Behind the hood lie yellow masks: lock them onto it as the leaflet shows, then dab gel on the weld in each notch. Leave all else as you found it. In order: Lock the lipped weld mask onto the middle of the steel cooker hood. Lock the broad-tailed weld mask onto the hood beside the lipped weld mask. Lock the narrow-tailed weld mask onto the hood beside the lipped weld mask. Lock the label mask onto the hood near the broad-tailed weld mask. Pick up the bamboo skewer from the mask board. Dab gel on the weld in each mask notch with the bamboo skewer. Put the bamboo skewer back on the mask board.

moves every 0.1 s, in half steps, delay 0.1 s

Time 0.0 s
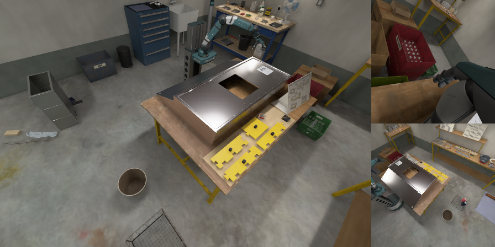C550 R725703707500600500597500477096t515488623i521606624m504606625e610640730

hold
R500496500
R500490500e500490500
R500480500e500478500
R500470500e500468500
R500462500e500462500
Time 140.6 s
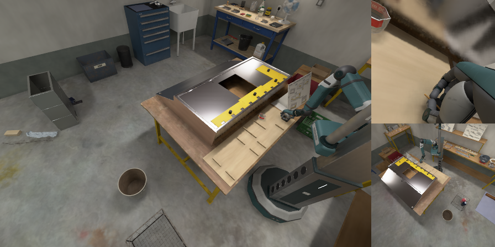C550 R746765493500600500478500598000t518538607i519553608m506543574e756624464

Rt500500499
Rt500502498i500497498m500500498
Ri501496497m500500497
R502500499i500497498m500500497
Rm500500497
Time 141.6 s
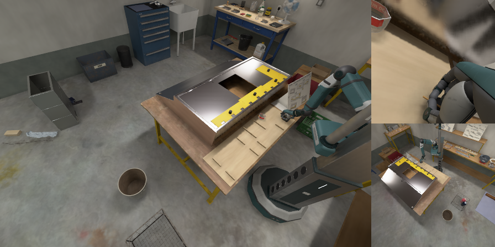C550 R746765493500600500478500598000t517539606i519552608m506544569e756624464

R500468500
R498450501
R496426500501502502500
R487408501501506508500
R464416506504516520500
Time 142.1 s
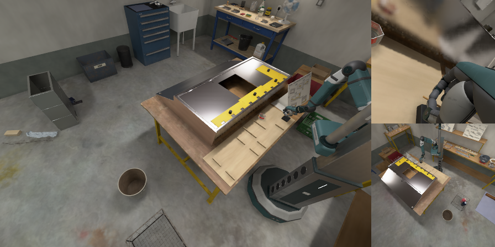C550 R745751493499600500479499598000t517539606i519552608m506544569e757613458

R441436509504526533500
R431458510506530541500
R427472512505530543500i501496498m500500499
R425480511503528546500m500501498
R426482510502528547500t501504498m500500497
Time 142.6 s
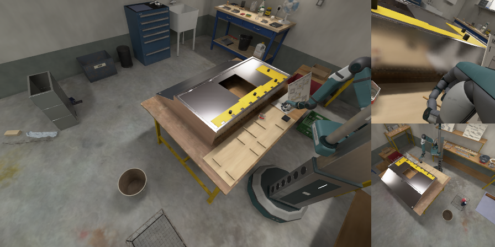C550 R728737496468594508505493600000t517539606i519551608m506544568e753603450

R426482510500526548500m500500497
R426482510498524548500t500504498m500500498
R428484508496524549500
R428484509496522549500
R428484509494520550500
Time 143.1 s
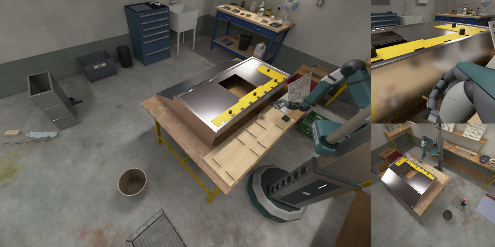C550 R707731499433572518529503596000t518539606i520551608m506544565e743607449

R428484509492518551500
R437486508491516547500
R445488507490512540500
R459490506495508530500
R475494503497506519500t500503499
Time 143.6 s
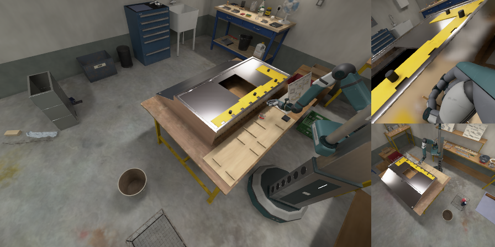C550 R690727502413542525537524589000t518539606i520551608m506544565e734613449

R489498500t500502499i500497498m500500501
R497500499499500503500m500500502
hold
Rm500500502
R501500502
R495510504503500501500
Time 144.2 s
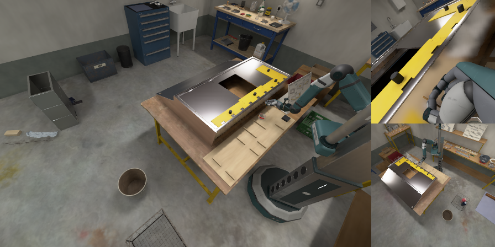C550 R687726502411537526537528589000t517539607i519551608m506544567e733615449

R490526508506500504500
R482546514509498507500
R478562515511498506500m500500501
R486568508509498505500
R496566501
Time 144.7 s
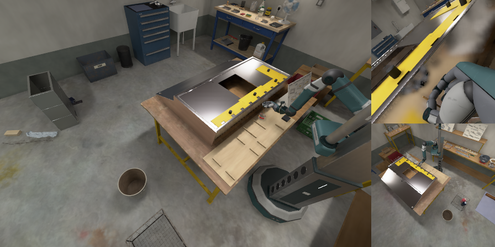C550 R684735505409532527535524590000t517539607i519551608m506544568e729627453

R501552497m500500501
R503536497t500501499i500498498
R504518499m500500501
hold
Rm500500501
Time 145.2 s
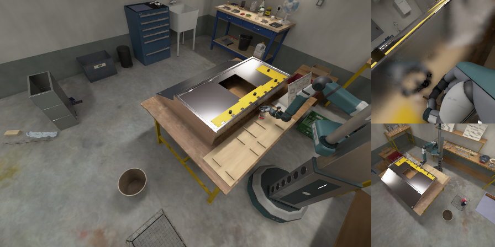C550 R683747504409530527535523591000t517538606i519551608m507544569e726640456

R500498500
R500488500
R500472500
R497446499
R492422497500498500500
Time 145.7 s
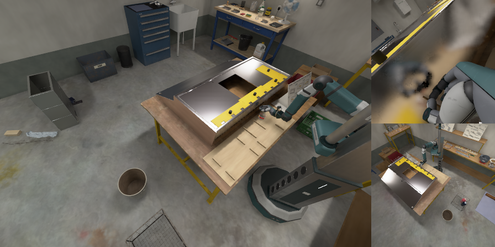C550 R683744504409530527535523591000t517538606i519551608m507544569e727637456

R477410481500494500500
R462406464500490500500
R452406455500486500500
R448408450501486502500
R447410448501486502500
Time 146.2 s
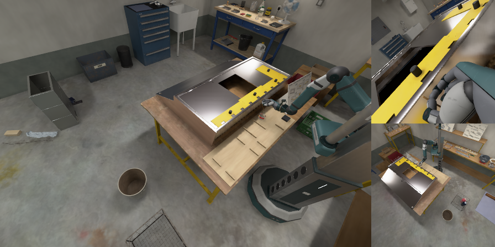C550 R676721498407531521529523593000t517538606i519551608m507544569e728615446

R445412449501486502500
R439416449502484499500
R432424448502482499500
R420440446500482500500
R409458446501480502500
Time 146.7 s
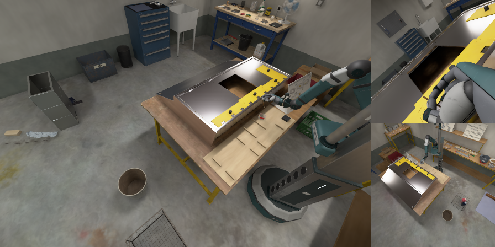C550 R661698484405530509516522596000t517538606i519551608m507544569e730597429

R397480448501480502500
R394496450500480500500
R394506452500482500500
R395508454500482500500
R393510454500484500500
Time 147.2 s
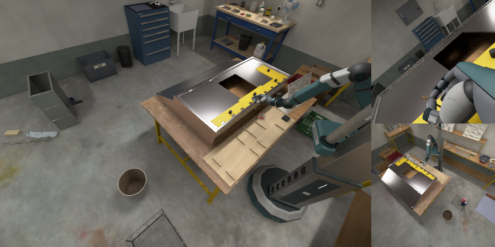C550 R635693471405529492498522598000t517538606i519551608m507544569e723598421

R393510454500484500500
R395510454500484500500
R396510456500486500500
R396510456498486501500
R394510456500488500500
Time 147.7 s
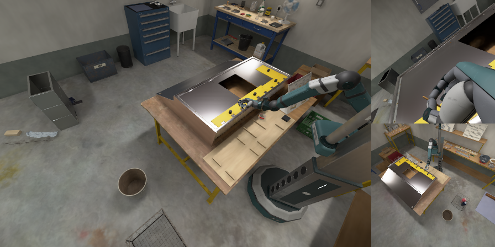C550 R606695458407530478484522596000t517538606i519551608m507544569e711608417

R394510456500488500500
R397510457500488500500
R407508462500490500500
R420508467500492500500
R443506476500494500500
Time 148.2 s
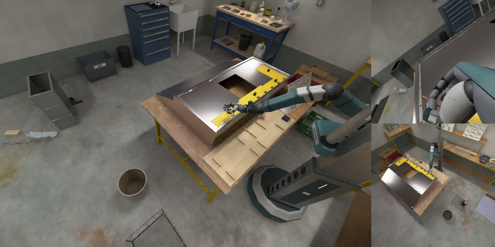C550 R579698446410530468473522594000t517538606i519551608m507544569e699623413

R467504487
R485502495
R496500500501500502500
R501500502
hold
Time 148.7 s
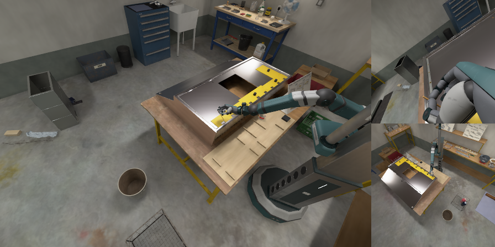C550 R570698442411529465470522593000t517538606i519551608m507544569e696630411

hold
hold
R501504491500498500500
R501510480499498498500
R501516482
R502518488500498500500
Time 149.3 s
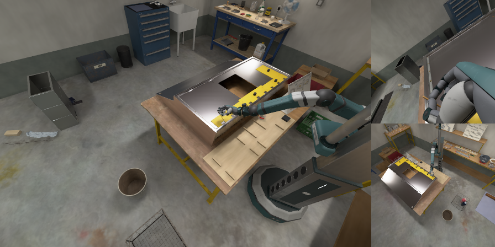C550 R570700440412530464470522593000t517538606i519551608m507544569e696631411

R501514493
hold
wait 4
R500498500
hold
hold
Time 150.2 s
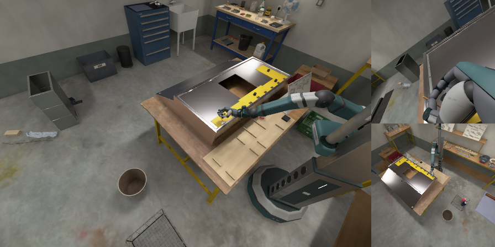C550 R570702438412530463469522592000t517538606i519551608m507544569e695632410

hold
R500502500
hold
R502502499
R502502499
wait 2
